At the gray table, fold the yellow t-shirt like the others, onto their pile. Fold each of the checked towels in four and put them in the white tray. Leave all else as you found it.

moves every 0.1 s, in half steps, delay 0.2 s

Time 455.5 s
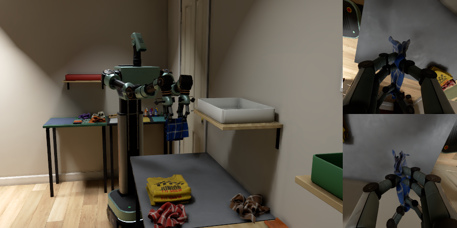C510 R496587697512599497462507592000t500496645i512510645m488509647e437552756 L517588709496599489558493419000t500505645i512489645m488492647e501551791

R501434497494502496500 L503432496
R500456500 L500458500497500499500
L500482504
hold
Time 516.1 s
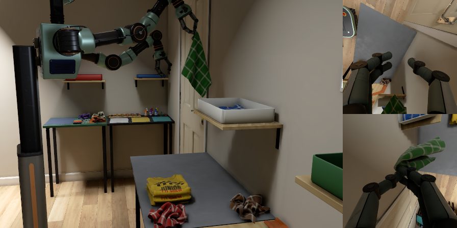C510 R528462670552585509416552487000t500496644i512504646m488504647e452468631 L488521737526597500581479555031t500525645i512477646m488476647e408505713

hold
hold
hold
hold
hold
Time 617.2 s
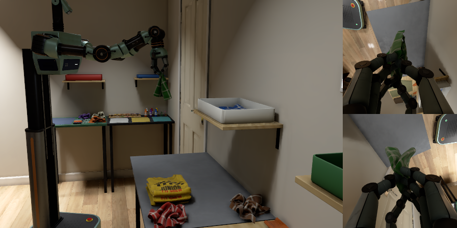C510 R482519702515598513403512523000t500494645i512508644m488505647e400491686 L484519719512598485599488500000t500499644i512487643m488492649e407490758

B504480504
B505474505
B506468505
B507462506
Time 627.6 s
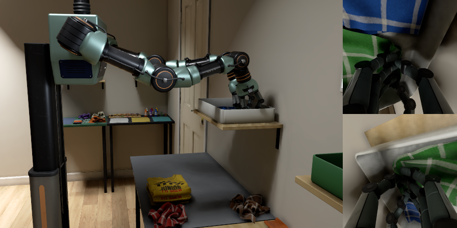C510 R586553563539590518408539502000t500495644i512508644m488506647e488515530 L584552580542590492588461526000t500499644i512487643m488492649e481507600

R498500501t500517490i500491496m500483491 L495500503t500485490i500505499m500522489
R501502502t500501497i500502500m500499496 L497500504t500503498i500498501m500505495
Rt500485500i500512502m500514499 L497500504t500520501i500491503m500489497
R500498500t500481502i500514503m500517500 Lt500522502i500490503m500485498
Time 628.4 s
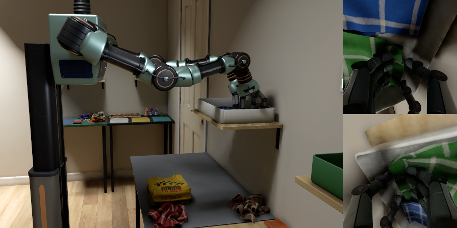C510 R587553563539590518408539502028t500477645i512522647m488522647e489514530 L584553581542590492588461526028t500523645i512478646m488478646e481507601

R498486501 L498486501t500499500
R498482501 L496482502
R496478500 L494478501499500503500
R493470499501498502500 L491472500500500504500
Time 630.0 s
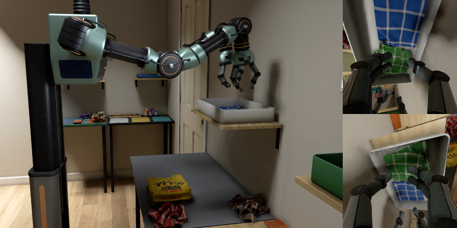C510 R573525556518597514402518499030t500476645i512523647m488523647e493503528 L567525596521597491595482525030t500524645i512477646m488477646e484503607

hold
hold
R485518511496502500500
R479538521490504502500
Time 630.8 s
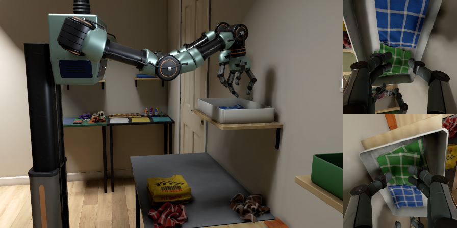C510 R570533560516598508401516500030t500476645i512523647m488523647e491505532 L567525596520598491595483525030t500524645i512477646m488477646e484503608

R492556506495502503500
R494556505496500502500
R494556505
R495552503499500503500
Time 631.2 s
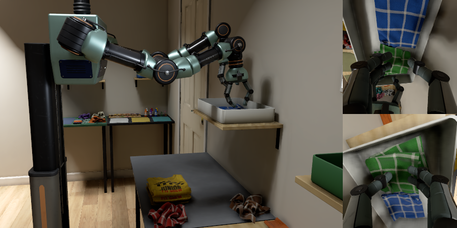C510 R569545563513599502401513501030t500476645i512523647m488523647e489509535 L568525596520598491595483525030t500524645i512477646m488477646e484503608

R496532500
R497508499
hold
hold
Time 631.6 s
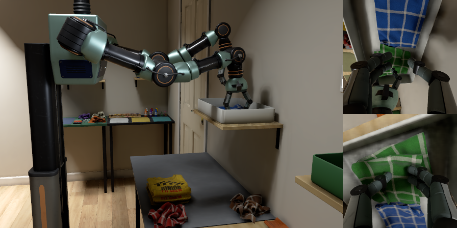C510 R569554563512599502401512501030t500476645i512523647m488523647e488511535 L568525596520598491595483525030t500524645i512477646m488477646e484503608

hold
hold
hold
R495500498
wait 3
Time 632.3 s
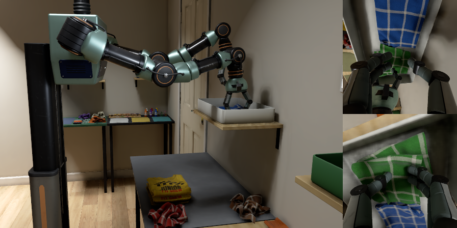C510 R569554563512599502401512501030t500476645i512523647m488523647e488511535 L568525596520598491595483525030t500524645i512477646m488477646e484503608

hold
R496498497
R497498495
R496498491
R495498489
R496500486
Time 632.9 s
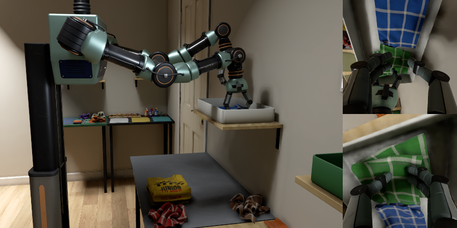C510 R569554563512599502401512501030t500476645i512523647m488523647e488511535 L567525596520598491595483525030t500524645i512477646m488477646e484503608

R497500488
R497500488
R497498488
R495500489
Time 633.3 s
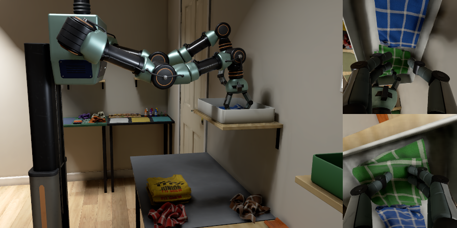C510 R569554561512599502401512501030t500476645i512523647m488523647e487513534 L567525596520598491595483525030t500524645i512477646m488477646e484503608

R495500489
hold
hold
hold
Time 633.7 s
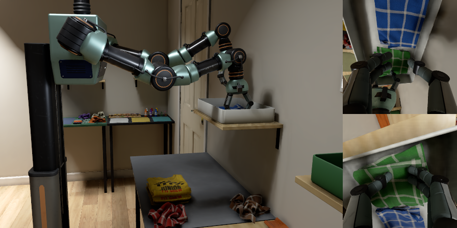C510 R569555559512599502401512501030t500476645i512523647m488523647e487514533 L567525596520598491595483525030t500524645i512477646m488477646e484503608

R496498495
R496498491
R496498486
R494498487
R495498489
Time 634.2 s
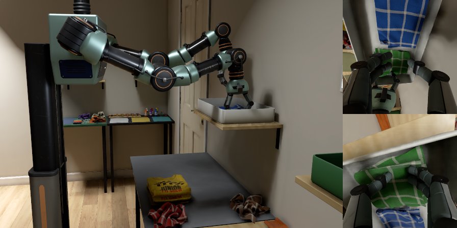C510 R569555557512599502401512501030t500476645i512523647m488523647e487515532 L567525596520598491595483525030t500524645i512477646m488477646e484503608

R495498489
R495498489
R495498489
R497498488
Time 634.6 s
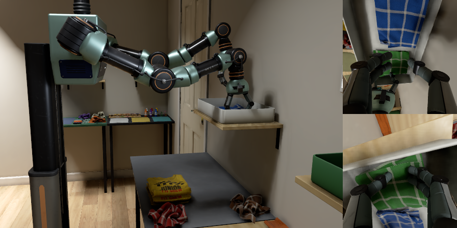C510 R568555555512599502401512501030t500476645i512523647m488523647e487516531 L567525596520598491595483525030t500524645i512477646m488477646e484503608

R495498489
R495498494
hold
hold
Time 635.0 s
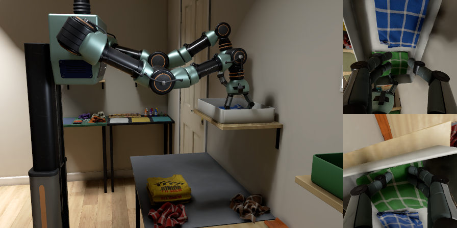C510 R568555553512599502401512501030t500476645i512523647m488523647e487517530 L568525596520598491595483525030t500524645i512477646m488477646e484503608

R496478502t500496500i500504500m500504500 L491504509t500505500i500495500m500495500
R498460505t500490500i500510500m500510500 L485512520503502501500t500510500i500490500m500490500
R498448505 L482518526
R497450504502500499500 L482516526503502501500
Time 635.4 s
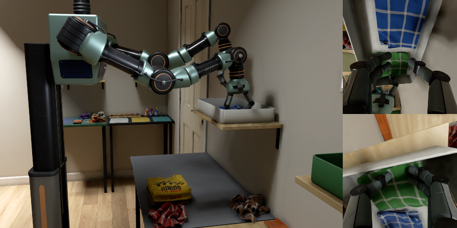C510 R568552553512599502401512501034t500474646i512525647m488525647e487517530 L567526597520598491595483525035t500527645i512475647m488474646e484503608

R498448501505498497500 L482516524503502501500
R498450496507498497500 L483514521504502503500
R498454487506498495500 L482518524
R496460478505498497500 L482518526504502503500
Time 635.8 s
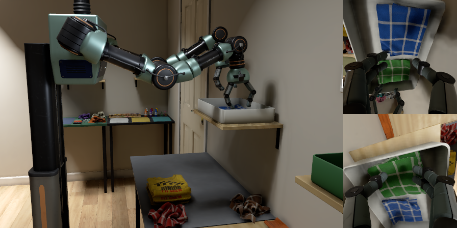C510 R568542554513599504401513500050t500466646i512533647m488533647e489513531 L564530603519598493596483523050t500534645i512467647m488467646e482509610

R493470466505498497500 L482516526
R490478460 L485512520
R491490471502500499500 L490506511
hold
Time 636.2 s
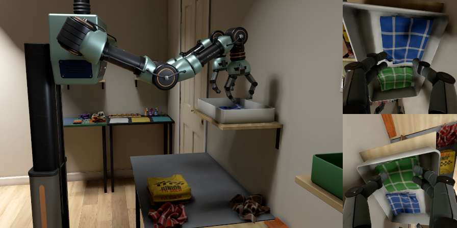C510 R568535549516598508401516500050t500466646i512533647m488533647e490513528 L561533608518598494596484522050t500534645i512467647m488467646e480513612

hold
hold
hold
hold
hold
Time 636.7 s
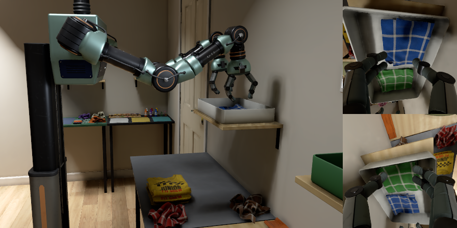C510 R568534547516598509401516500050t500466646i512533647m488533647e490515526 L561534609517598494596484522050t500534645i512467647m488467646e480515613

L496498497
L496498497
hold
hold
B497499500
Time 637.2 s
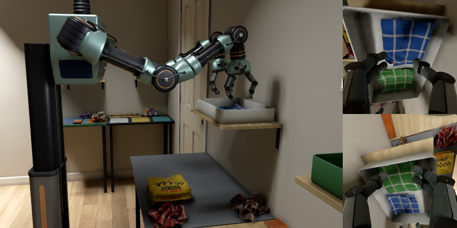C510 R568534547516598509401516500050t500466646i512533647m488533647e490515526 L561534609517598494596484522050t500534645i512467647m488467646e480515612

B488498500
B475496500
L488492497502500499500 B461493500
B450491500
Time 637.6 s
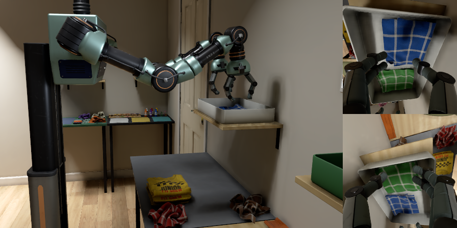C510 R566535546515598509401515500050t500466646i512533647m488533647e488515526 L559535608517598494596485522050t500534645i512467647m488467646e478515612

B442490499
B436489499
B434488500
B437489500
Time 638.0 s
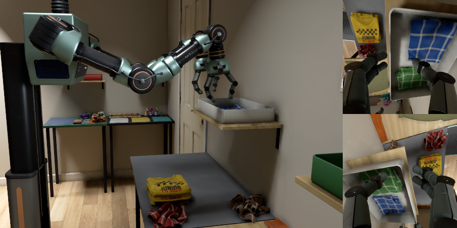C510 R543534540516598509401516500050t500466646i512533647m488533647e469516520 L536534602517598495596484522050t500534645i512467647m488467646e459515606

L503502501 B444490500
B451492499
B460493500
B473495500
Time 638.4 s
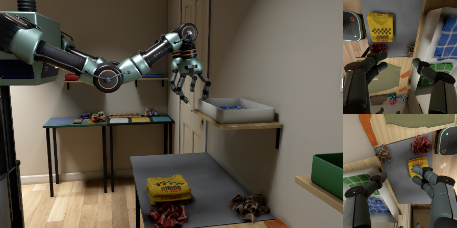C510 R518534532516598509401516500050t500466646i512533647m488533647e444515512 L511534594518598495596484522050t500534645i512467647m488467646e434514599

B487497500
hold
hold
hold
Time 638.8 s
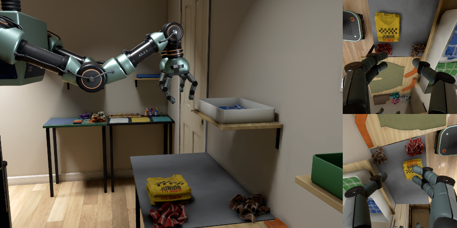C510 R508534529516598509401516500050t500466646i512533647m488533647e432514509 L501533591518598495596484522050t500534645i512467647m488467646e422514595

hold
hold
hold
hold
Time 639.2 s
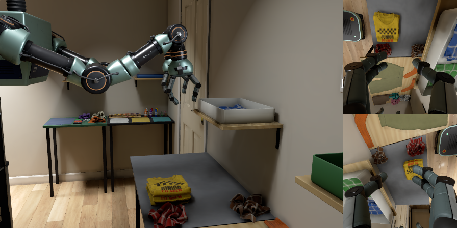C510 R511535530515598509401515500050t500466646i512533647m488533647e432515509 L504535592517598495596485522050t500534645i512467647m488467646e423515595

hold
hold
hold
L497500499
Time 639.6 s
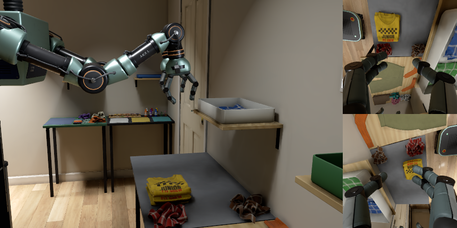C510 R509534529516598509401516500050t500466646i512533647m488533647e432515509 L502534591517598495596484522050t500534645i512467647m488467646e422515595

R493504499e502504499 L493504499e501504502
R493514499e502514499 L493512499e503514501
R496526500e504524498 L496524500e504524503
R498534501e504532498 L498536501e504532503
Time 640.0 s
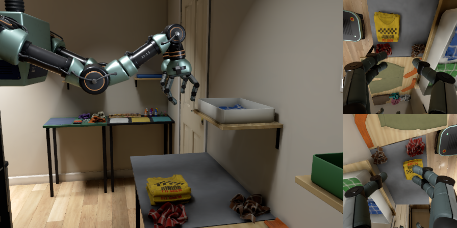C510 R510536529516598509401516500050t500466646i512533647m488533647e432515509 L503535591517598495596484522050t500534645i512467647m488467646e422515595

R498546501e502540499 L500546500e501540502
R497554499e499546498 L498554501e498546501
R497552499e499546498 L496552500e498546501
R497542499e502540499 L496542500e501540502
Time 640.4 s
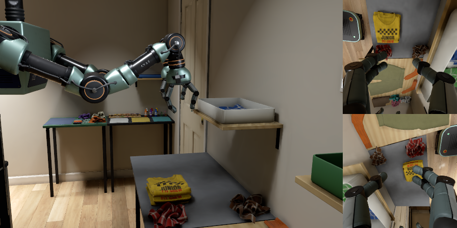C510 R510544529516598509401516500050t500466646i512533647m488533647e432523509 L503544591517598495596484522050t500534645i512467647m488467646e422523595

R496542500e504540498 L495542498e503540501
R496542500e504540498 L497542499e503540501
R497542499e504540498 L497544499e503540501
R497542499e504538498 L498542501e504538503
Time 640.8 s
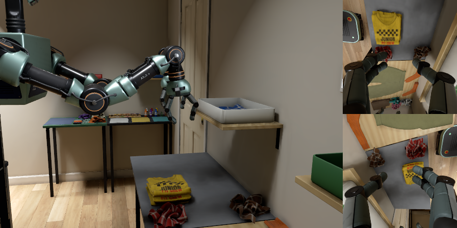C510 R510554529516598509401516500050t500466646i512533647m488533647e431533509 L503554591517598495596484522050t500534645i512467647m488467646e422533595

R497540499e504538498 L497540499e503538501
R496540500e504540498 L496540500e503540501
R496540500e504540498 L496540500e503540501
R497542499e502540499 L496542500e504540503
